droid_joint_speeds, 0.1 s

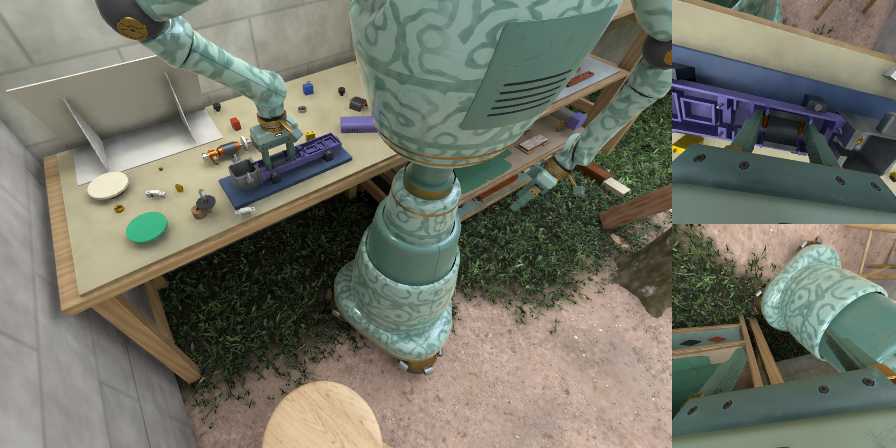R joints -32 41 -36 61 -53 26 -117, -23 -343 643, 11 44 -89, -53 78 32, 110. L joints 51 68 -114 116 50 -57 103, 206 334 812, 0 0 -100, -22 98 0, 55. Torso joints 453. Base. Camera -512 427 1408, 60 -21 -77, -34 -94 -1

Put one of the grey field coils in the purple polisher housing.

[0.01, 0.01, -0.01, 0.01, 0.00, -0.01, 0.03, 0.00, 0.00, -0.02, 0.00, -0.04, 0.01, 0.03, -0.03, 0.55, 0.000, 0.000, 0.000, 0.00]
